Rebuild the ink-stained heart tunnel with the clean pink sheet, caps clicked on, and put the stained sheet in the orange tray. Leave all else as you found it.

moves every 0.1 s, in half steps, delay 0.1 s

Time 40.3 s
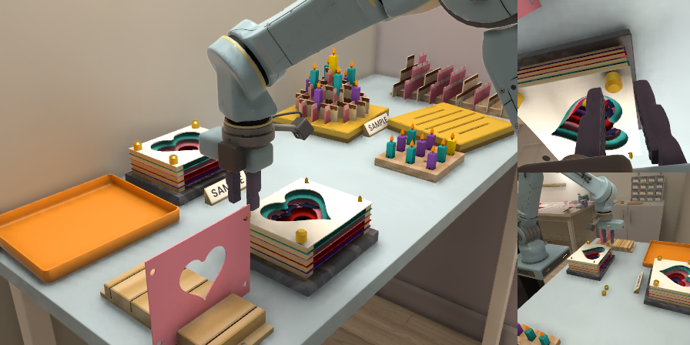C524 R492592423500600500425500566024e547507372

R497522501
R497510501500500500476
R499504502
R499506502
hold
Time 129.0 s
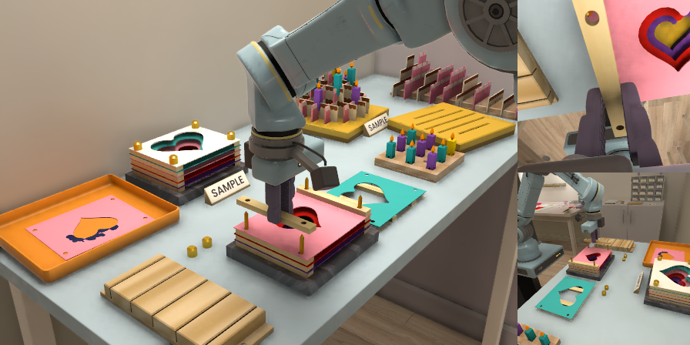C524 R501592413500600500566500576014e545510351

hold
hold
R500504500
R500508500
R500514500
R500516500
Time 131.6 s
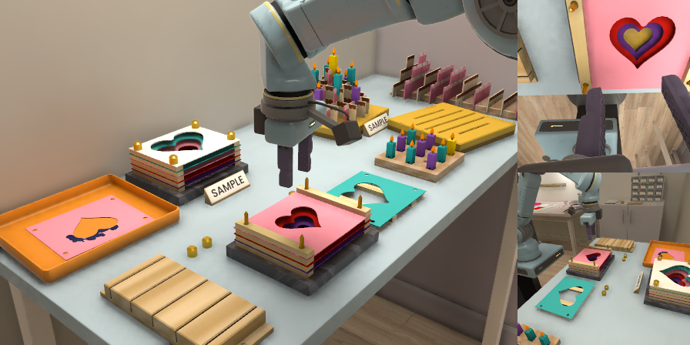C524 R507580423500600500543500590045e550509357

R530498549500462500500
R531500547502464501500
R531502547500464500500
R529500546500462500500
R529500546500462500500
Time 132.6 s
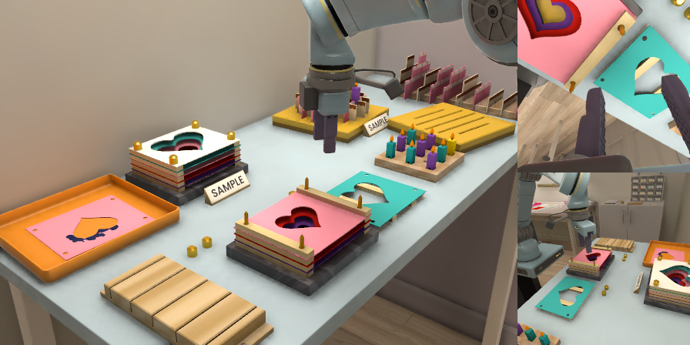C524 R523580449500600499473501596045e557516376

R529506546502464501500
R531510547500464500500
R530518549500462500500
R530528549500462500500
R532544550500464500500
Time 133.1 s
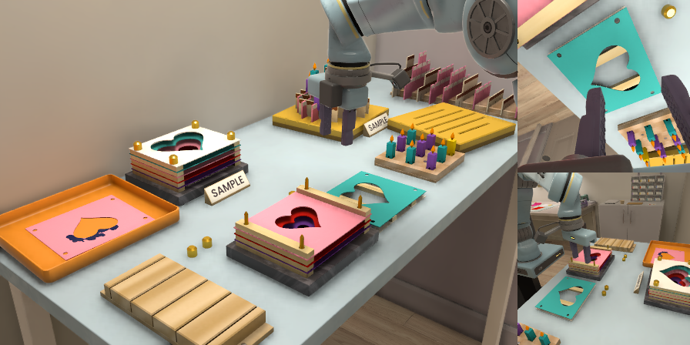C524 R531585462500600500442500581045e561522387

R530560549500466500500
R525578538500472500500
R519588527500480500500e501534530
R509576515500490500500
R502552505
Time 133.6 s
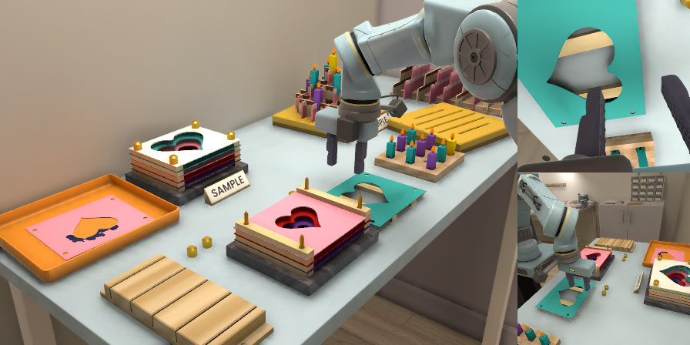C524 R537604472500600499425501566045e563532397

R502528501502500501500
hold
hold
hold
R500508500
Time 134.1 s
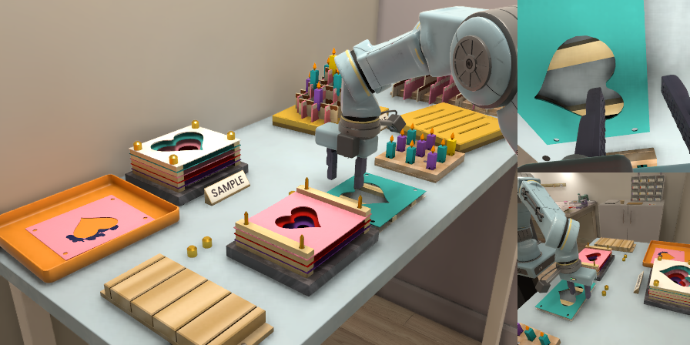C524 R538608472500600500425500566045e563533397

R500516500
R500518500
R500514500
R499508502
R497504501500500500485
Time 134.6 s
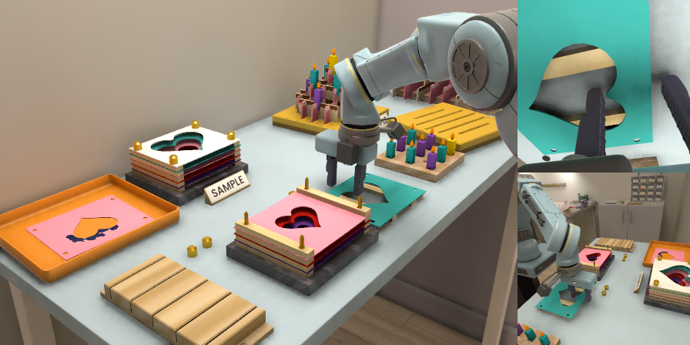C524 R537612472500600500425500566045e563534398

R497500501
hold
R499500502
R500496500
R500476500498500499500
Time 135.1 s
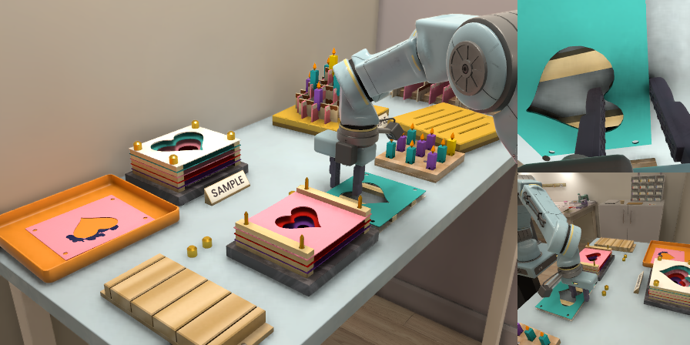C524 R537612472500600500425500566035e562534398

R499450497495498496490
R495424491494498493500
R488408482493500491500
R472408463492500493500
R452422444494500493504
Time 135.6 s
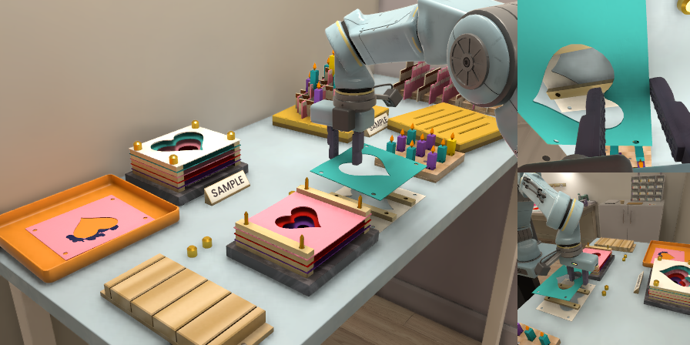C524 R534591468505600494425508565031e560530394

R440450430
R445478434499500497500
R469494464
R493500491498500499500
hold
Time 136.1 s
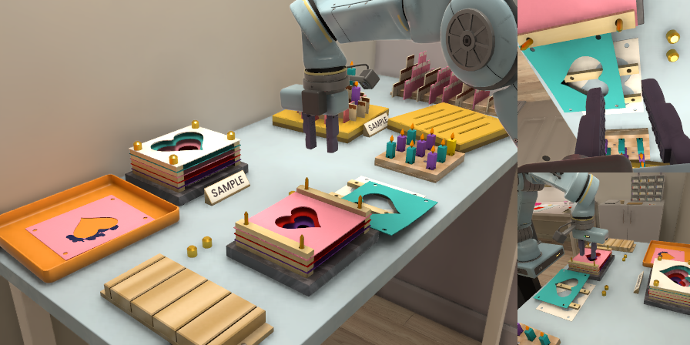C524 R524584455508599493425510565030e556524386

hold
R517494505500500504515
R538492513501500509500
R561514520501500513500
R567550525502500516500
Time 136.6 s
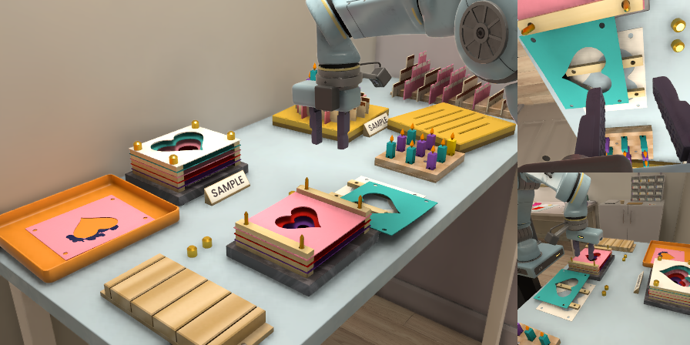C524 R531585458502600494424506565045e562522387

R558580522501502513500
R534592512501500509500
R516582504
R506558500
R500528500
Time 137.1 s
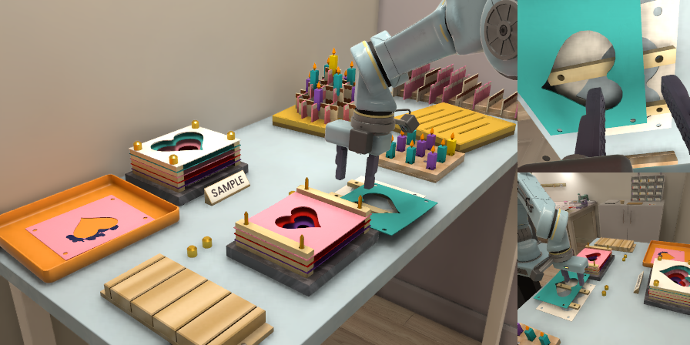C524 R540605461495600494424500565045e567524392

hold
R502500501
hold
R500500500
hold
R500504500
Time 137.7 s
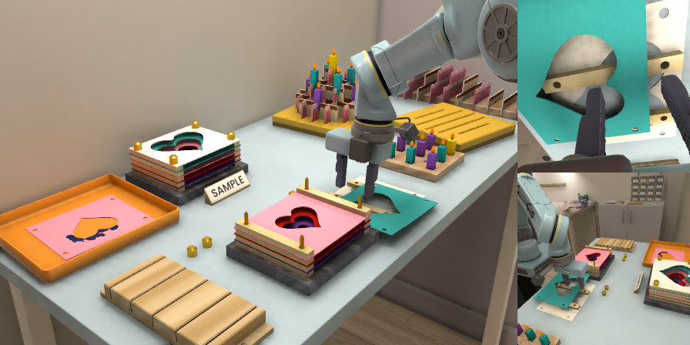C524 R540607461495600494424500565045e567525392

R500512500
R498518499500502500500
R498520499
R498514499
hold
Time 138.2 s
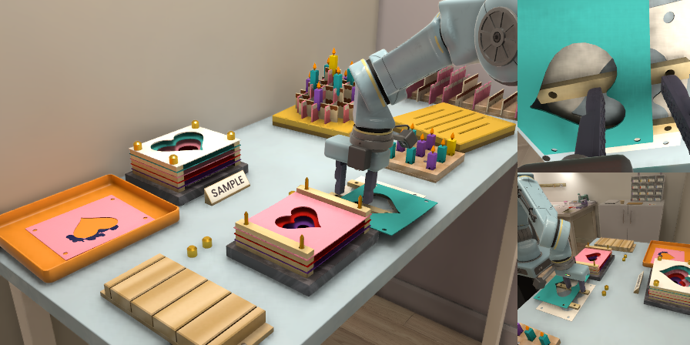C524 R540611461495600494425500566045e567526393

R497500501500500500485
hold
R499500502
hold
R501490503
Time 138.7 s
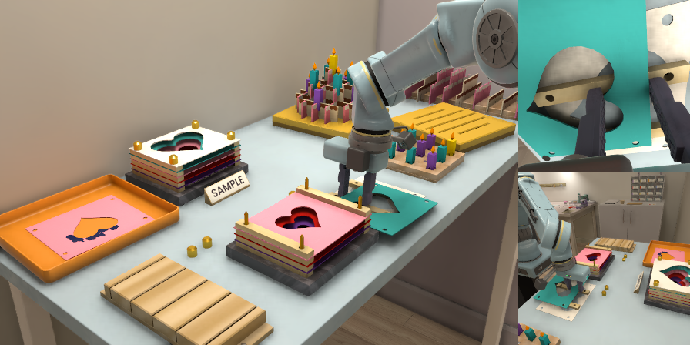C524 R539611461495600494425500566035e567526393

R501470503500500496500
R502444505500498494490
R504420506499498491500
R499408502498500488500
R487404495499500487500
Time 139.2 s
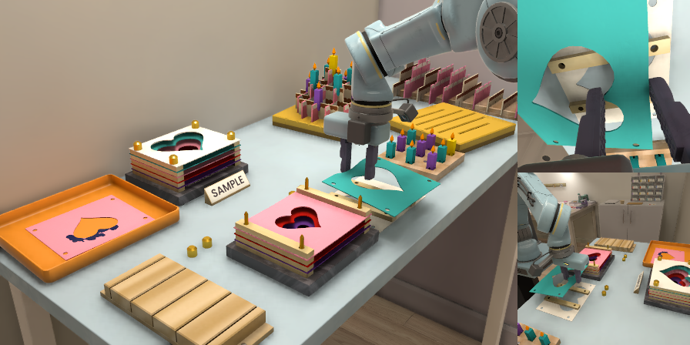C524 R540594462501600494424505565035e566523390

R468418478498500488500
R446446457499500493500
R428472443
R424490437499500497500e462484461
R421500435e460488460
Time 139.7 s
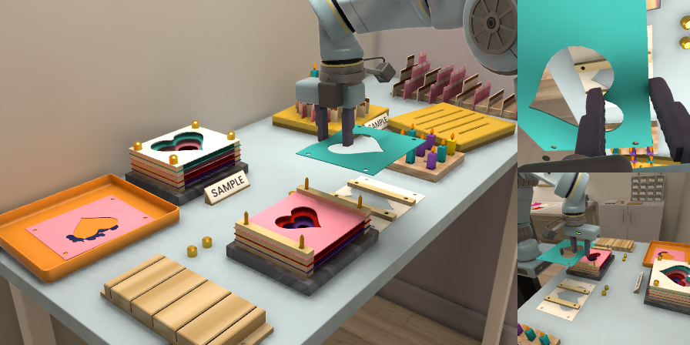C524 R525581450508599493425511565035e558519382

R419502435
R427516440
R437540448
R457552463
R479548483
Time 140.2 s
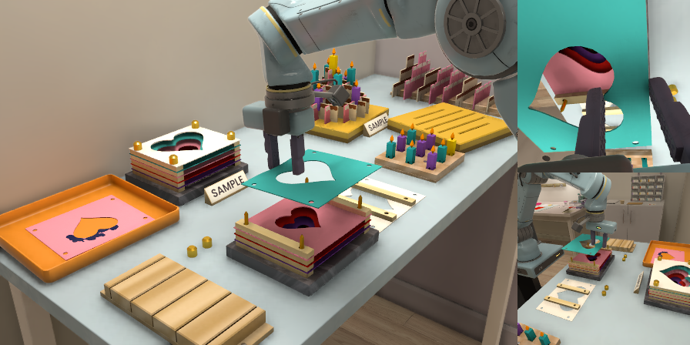C524 R507588436508599493425511565035e550518375

R491534494
R498516499
hold
hold
R500500500
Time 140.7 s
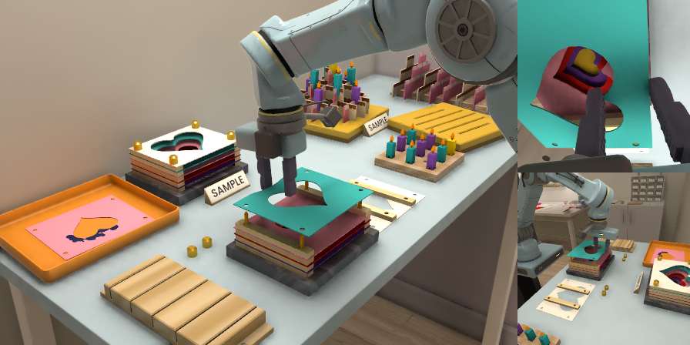C524 R506592435508599493425511565035e549519375

R500504500
R501510498499500497500
R501512498
R500512500
R500512500
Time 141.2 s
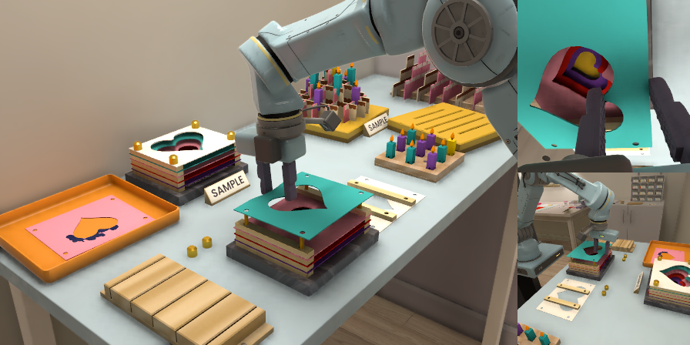C524 R506595435509599492425512565035e548520376

R498514499
R500514500
R502512501
R502512501
R500512500
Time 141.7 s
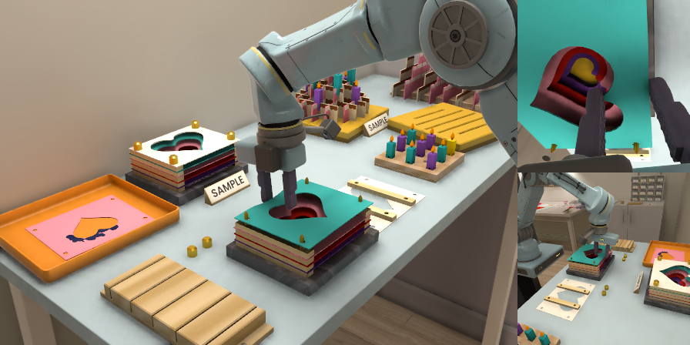C524 R506598435509599492425512565035e548521376

R498510499
hold
hold
hold
R502500501500500500510
R503500499500500500507
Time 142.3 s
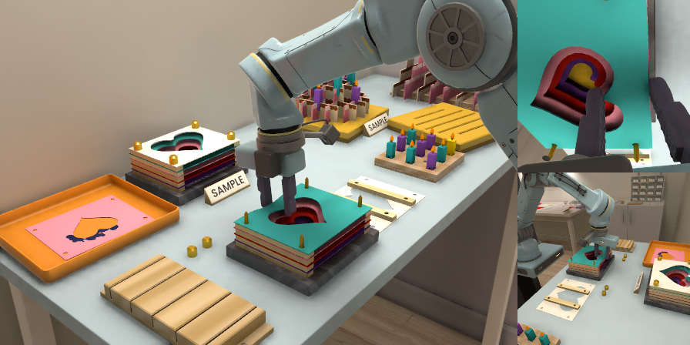C524 R506600434509599492425512565035e548521377

hold
R501494498
R500474500
R504454502500504500482
R515450510500516500500
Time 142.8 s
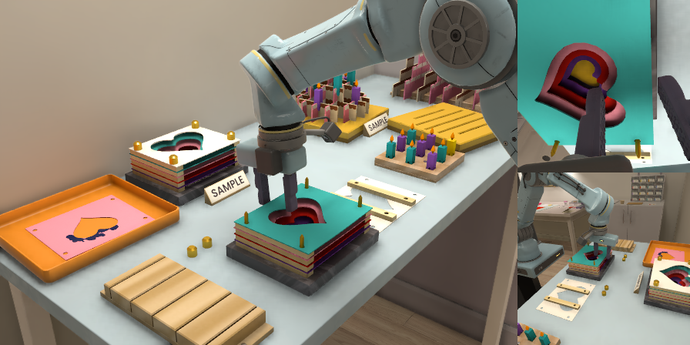C524 R506596434509599492425512565040e549519375

R529456525502528501500
R535472531504534500500
R537490530503536499500
R535500530502538501500
R535502530504538502500
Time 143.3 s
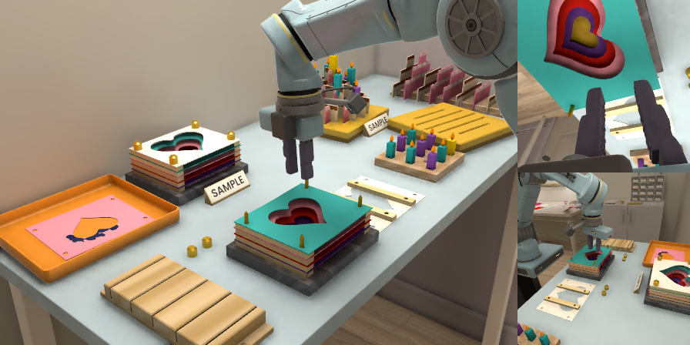C524 R515588441507599492447511584024e553518377

R534502527504538500500
R535500530503538499500
R535500530502538501500
R534500529504538502500
R534500529504536500500
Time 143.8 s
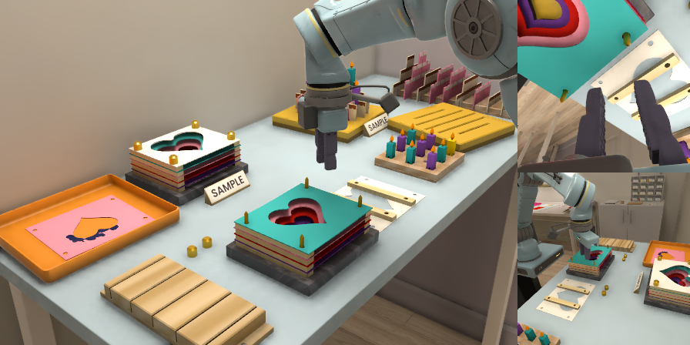C524 R524588449504600493480508598024e555519380

R535500530503538499500
R534500529502538501500e501508509
R533500526504538502500
R533502526504536500500
R535504530503536499500
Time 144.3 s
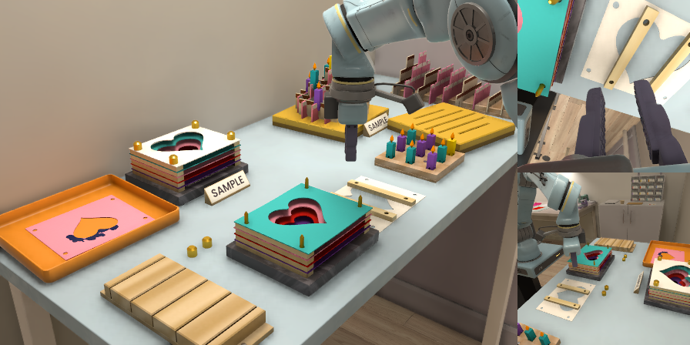C524 R533588457501600495517504598024e556521383

R535508530503538499500
R535512530504538502500
R537520530504538502500
R537532530504536500500
R535556530503534499500
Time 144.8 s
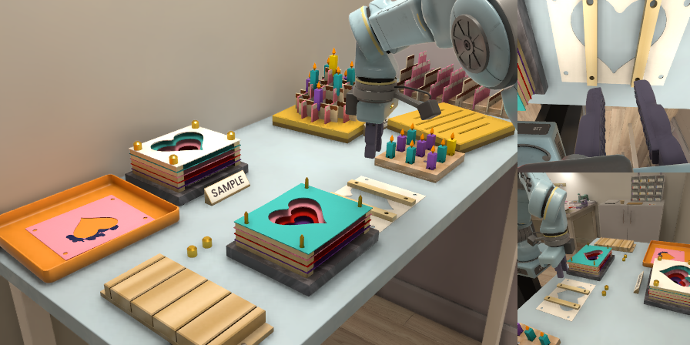C524 R543592465500600498550502586024e558524388

R529574525502530501500
R519570516502518501500
R509552506503508499500
R501528503
R500510500500500500500
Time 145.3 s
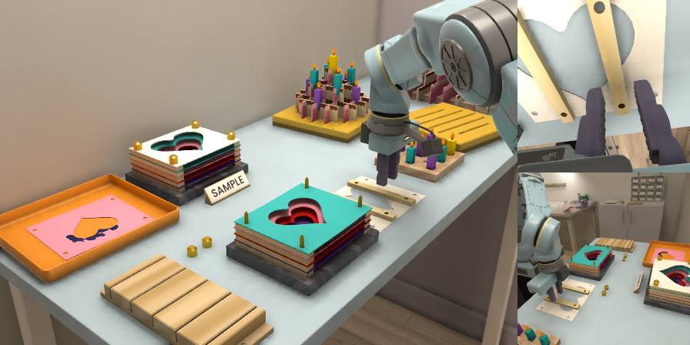C524 R549608470500600500566500576024e557530393

hold
hold
R500508500500498500500
R502516501
R504520502500498500500
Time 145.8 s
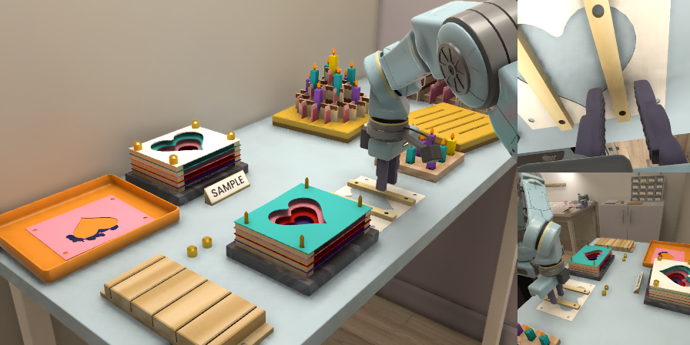C524 R549610470500600500565500576024e557531393

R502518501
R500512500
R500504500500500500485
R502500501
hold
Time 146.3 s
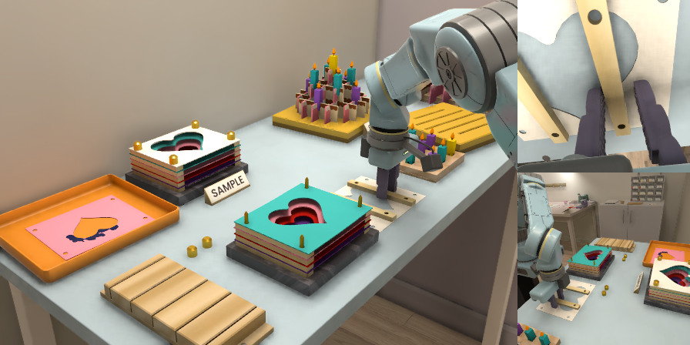C524 R550613470500600500564500577017e557532394

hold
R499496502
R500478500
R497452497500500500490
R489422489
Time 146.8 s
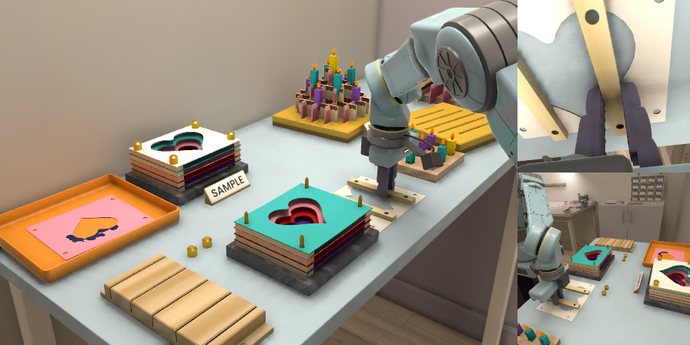C524 R550609470500600500565500576014e558530393

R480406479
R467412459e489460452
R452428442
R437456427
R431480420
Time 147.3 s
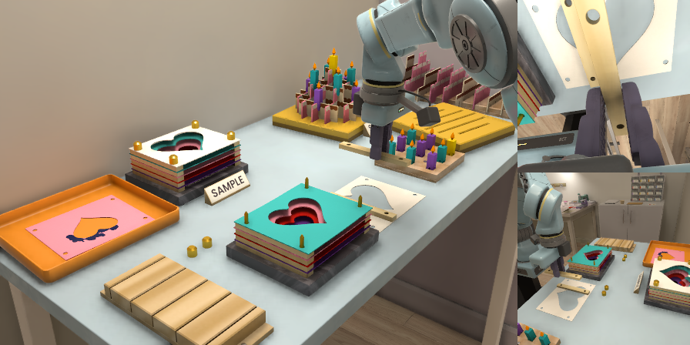C524 R540588460500600500565500576014e555518379

R429498419498502499500
R434506423
R454522444
R477534471500500500500
R492526493
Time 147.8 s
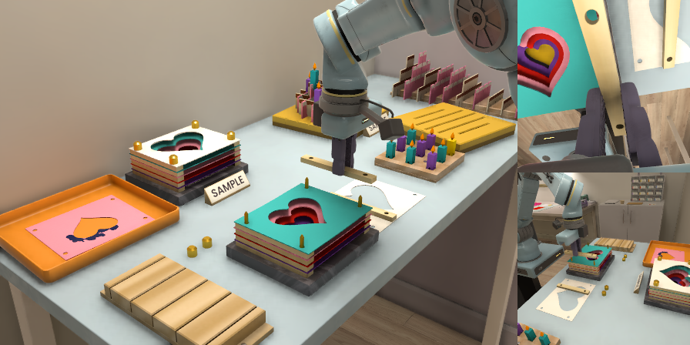C524 R525590441500600500565500576014e550514367

hold
R500500500
hold
hold
R502504501
R502506501
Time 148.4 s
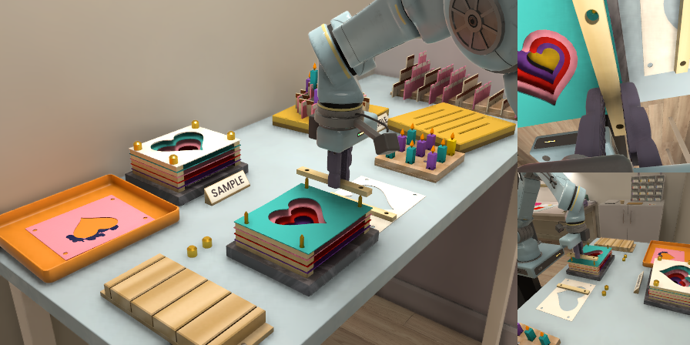C524 R524592440500600500565500576014e550514367

R500512500
R500516500
R500522500
R500524500
R500516500
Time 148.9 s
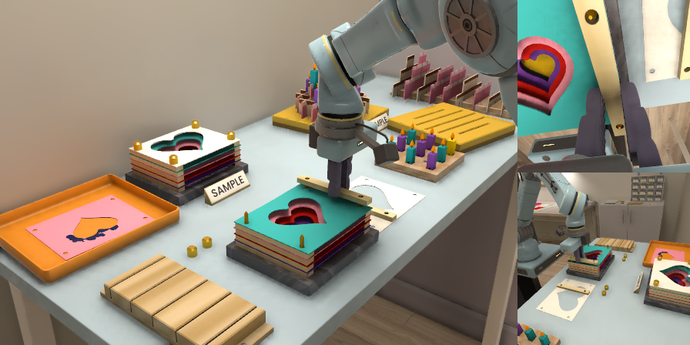C524 R524597440500600500565500576014e549515369

hold
hold
hold
R498500499500500500510
hold
R498498499
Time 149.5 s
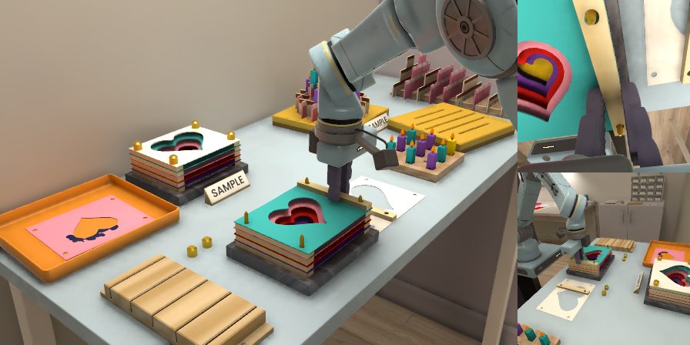C524 R524598440500600500565500576022e549515369

R499494497
R499476497
R503458503
R522448526e511496505
R541458549
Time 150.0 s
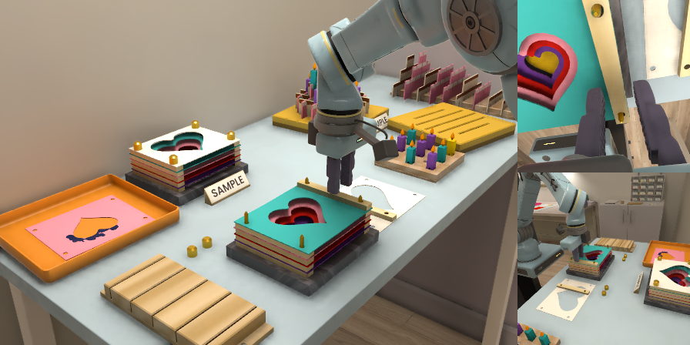C524 R525591441500600500565500576024e551514368

R552496564
R553536565
R542572552
R526588532
R511576515
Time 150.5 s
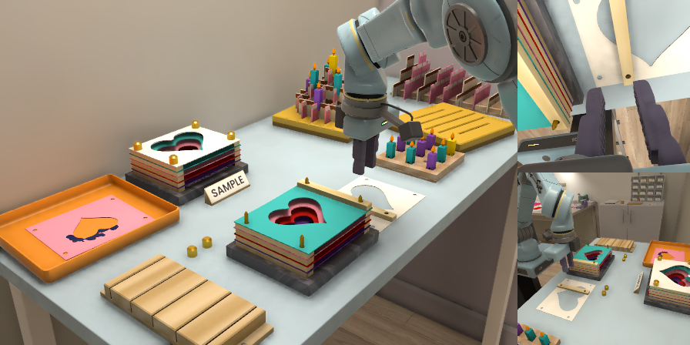C524 R537598456500600499565501576024e553522381

R505554504
R502528501
hold
hold
hold
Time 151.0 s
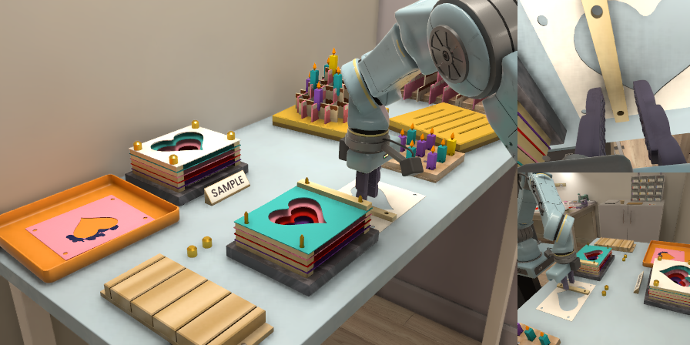C524 R538608457500600500565500576024e552524384

R497508501
R497518503
R499522502
R502518501
R500510500
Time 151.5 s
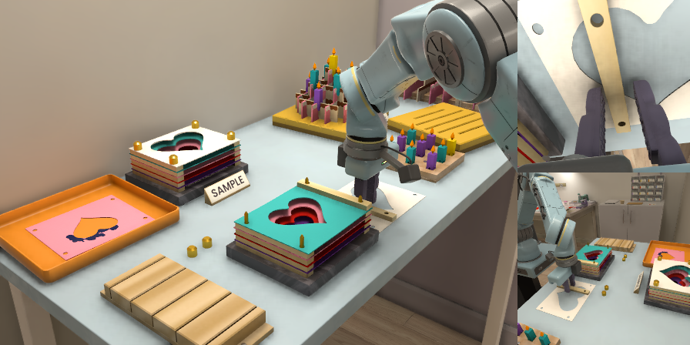C524 R538612458500600500565500576024e551526385

R499504502500500500485
R501500503
hold
R502500501
R500496500
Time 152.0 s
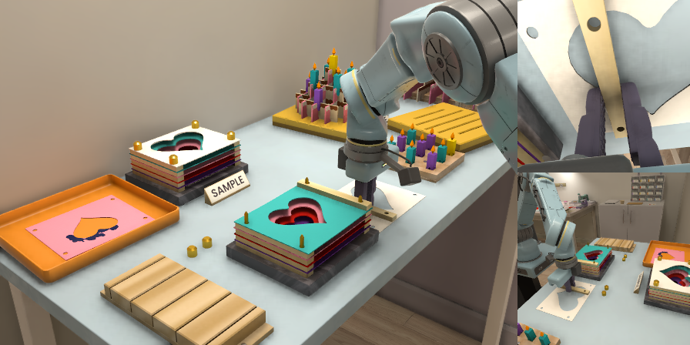C524 R538613458500600500565500576014e551526385

R500478500
R497454497
R492428488
R481410477e501466460
R468410461
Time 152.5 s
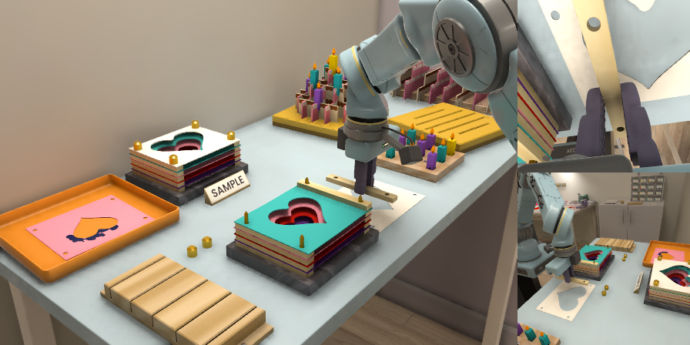C524 R536598456500600500565500576014e552521380

R455422447
R447446435
R438464425
R433482421
R432492418
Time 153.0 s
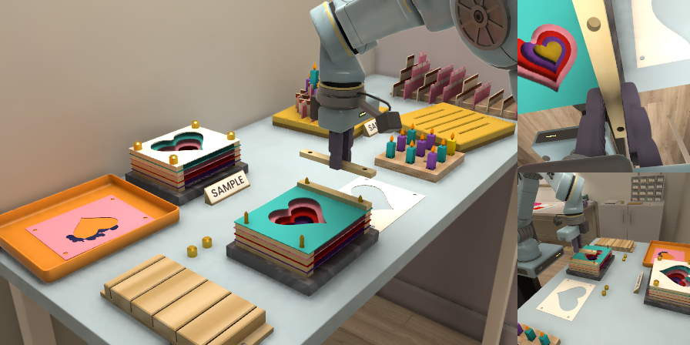C524 R521584437500600500565500576014e550512364

R432498418
R432502418
R434512423
R442524431e475500460
R462534454
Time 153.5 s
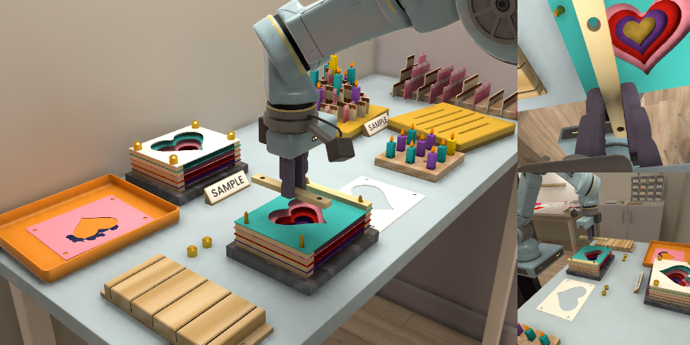C524 R503586416500600500565500576014e546509351

R482538480
R497528497
hold
hold
hold
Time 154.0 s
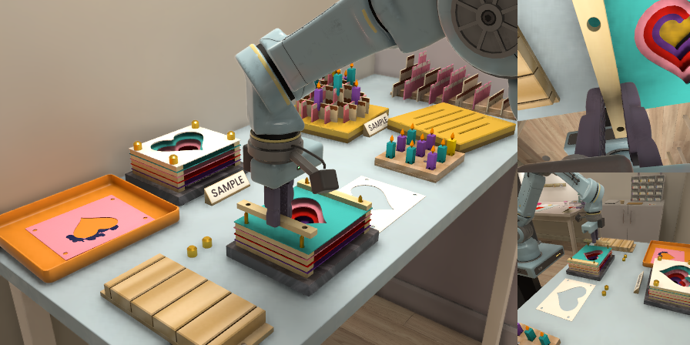C524 R501592413500600500565500576014e543510350

R499502502
R499506502
R498512499
R500516500
R500524500
R500534500
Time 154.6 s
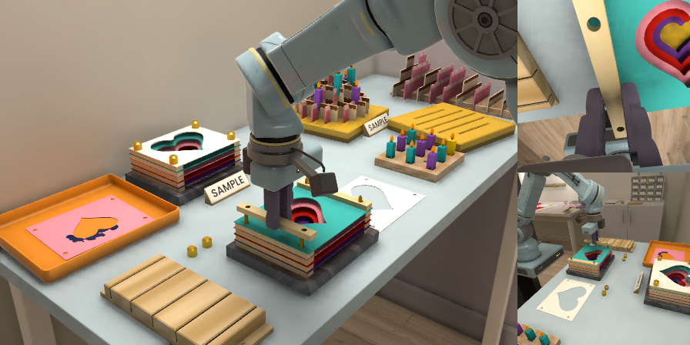C524 R501593413500600500565500576014e543510351

R500536500
hold
hold
R500526500
R500516500
R500506500
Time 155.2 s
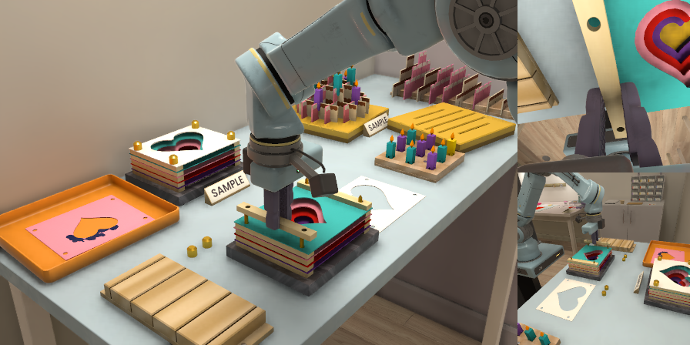C524 R501593413500600500565500576014e543510351

R500498500
R497494501
R497494503
R497498503
hold
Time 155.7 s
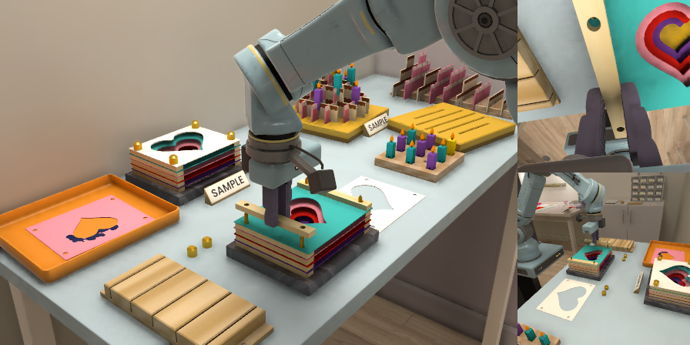C524 R500592414500600500565500576014e543510351

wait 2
R500502500
R500504500502500501500
R500510500
R500516500
R500524500
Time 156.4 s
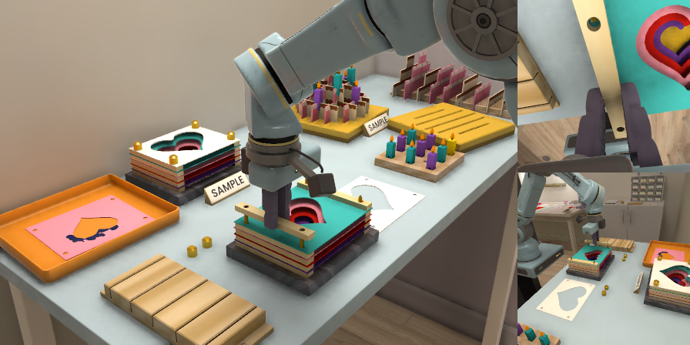C524 R500594414500600500565500576014e542511351

R500524500
R500516500
hold
hold
hold
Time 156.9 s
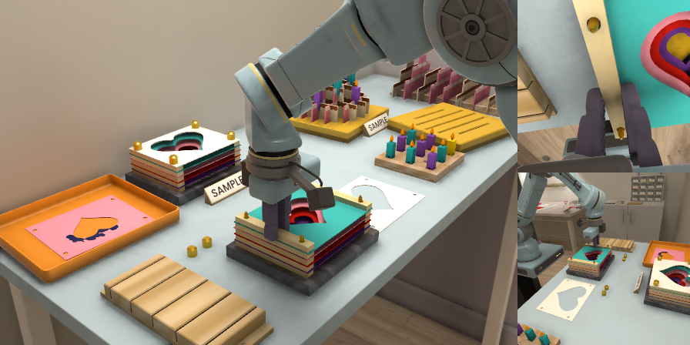C524 R500598414500600500565500576014e541512352

R500500500500500500510
R498500499
R497498497
R499494497
R500476500
R502460505500496500515
